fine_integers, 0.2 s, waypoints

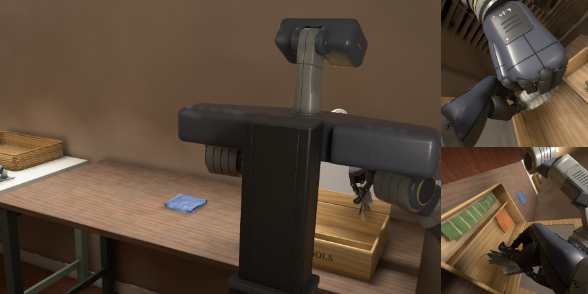R 507 -58 1044, 36 0 -93, -1 100 0, 0, tips 11 39 124, 18 55 126, 7 45 63, -10 43 56, -22 42 51. L 590 -58 1046, 17 0 -99, 0 100 0, 0, tips 16 -40 124, 16 -57 126, 7 -45 63, -10 -43 56, -22 -42 51. Base. Camera -928 -280 1538, 86 44 -25, 46 -89 2
50714,-5825,104445,-85,27764,-38,0,1144,3891,12430,1844,5489,12578,657,4515,6256,-979,4275,5579,-2198,4184,5074,59023,-5769,104610,24,29701,-22,0,1610,-3985,12447,1617,-5695,12573,660,-4507,6303,-1048,-4255,5559,-2211,-4174,5075,0,0,0

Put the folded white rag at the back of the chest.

50708,-5869,104436,-85,27771,-42,0,1697,5811,11714,1975,3682,11774,660,4493,6261,-1024,4224,5622,-2161,4176,5099,59033,-5822,104617,26,29701,-35,0,1719,-5711,11786,1912,-3910,11878,657,-4512,6299,-1070,-4281,5524,-2171,-4171,5076,-6,-5,-1
